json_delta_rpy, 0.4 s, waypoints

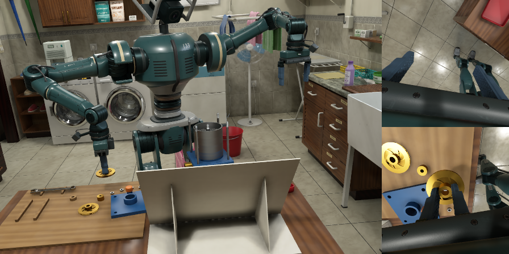R 299 -364 926, 1 0 -100, -98 18 0, 23. L 395 406 1168, 0 0 -100, 0 -100 0, 110. Base. Camera 1488 -484 1463, -88 35 -33, 39 92 -6

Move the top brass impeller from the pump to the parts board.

{"right": {"position": {"x": -16.9, "y": -31.6, "z": -62.6}, "rotation": {"roll": 0.2, "pitch": 0.4, "yaw": -0.1}, "grip": 0.00}, "left": {"position": {"x": -0.2, "y": -0.2, "z": 0.2}}, "base": {"forward": -0.4, "left": -0.4, "turn_left": 0.0}}
